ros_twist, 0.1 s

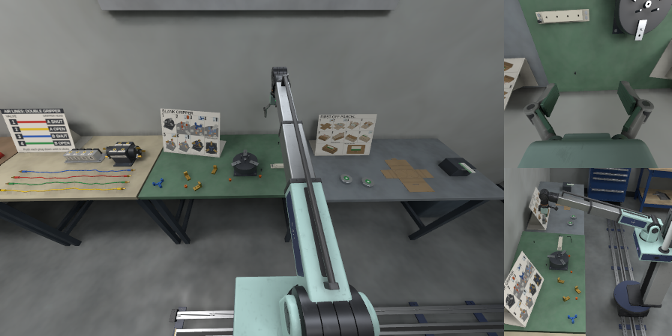R 938 23 304, 0 0 -100, 0 100 0, 96. Base. Head -1 47. Camera 35 169 821, 68 -1 -73, -2 -100 0

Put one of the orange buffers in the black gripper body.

twist: {linear: {x: -0.109, y: 0.041, z: -0.080}, angular: {x: 0.00, y: 0.00, z: 0.26}}
gripper: {position: 0.056}
cmd_vel: {linear: {x: 0.000, y: 0.000}, angular: {z: 0.00}}
head: {pan: 0.00, tilt: 0.00}
